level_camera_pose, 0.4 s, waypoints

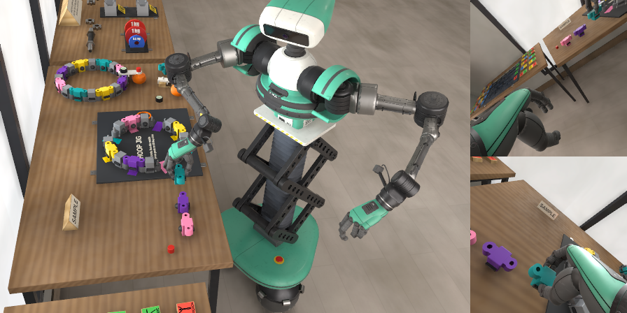R -111 1106 1301, 1 100 0, -98 1 -18, 30, tips 15 23 124, 24 69 126, 6 69 125, -9 41 58, -21 41 52. L 442 1051 1002, -2 100 1, 95 2 32, 44, tips 16 -17 124, 24 -76 125, 7 -77 125, -10 -40 66, -21 -39 60. Base. Camera 1187, 5 62 79, 100 -8 0
R472777575501600500402501482030t500500500i500500500m500500500r500500500l500500500 L611763501498600501595502532044t500500500i500500500m500500500r500500500l500500500 B500500500

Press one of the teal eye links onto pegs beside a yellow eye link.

R472767596501600499400501496015t502523494i498487496m499488496r499501499l500501498 Li501500500
